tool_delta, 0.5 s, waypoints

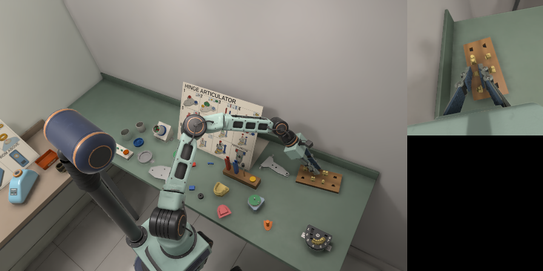R 293 1146 770, 54 80 -26, -43 0 -90, 20. Base. Camera 1191, -13 73 67, 98 18 0

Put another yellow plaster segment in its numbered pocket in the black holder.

R499500501500500500489 B500500500
